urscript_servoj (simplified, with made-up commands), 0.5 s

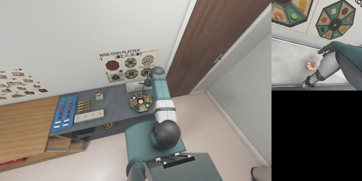R joints 10 78 79 -16 22, 694 -89 49, 11 21 -97, 88 -47 0, 70, tips 16 -11 123, 15 105 124, 6 43 74. Torso joints 865. Base. Camera 10 159 985, 55 -11 -83, -20 -98 0
servoj([0.1808, 1.3683, 1.3751, -0.2849, 0.3900])
rq_move(70)
set_thumb([0.016, -0.011, 0.123])
set_index([0.015, 0.105, 0.124])
set_middle([0.006, 0.043, 0.074])
set_torso([0.865])
set_base([0.000, 0.000, 0.0000])

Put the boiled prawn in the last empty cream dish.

servoj([0.1853, 1.3875, 1.3972, -0.3679, 0.5404])
rq_move(137)
set_thumb([0.015, 0.005, 0.124])
set_index([0.015, 0.086, 0.125])
set_middle([0.007, 0.044, 0.074])
set_base([0.000, 0.000, 0.0003])
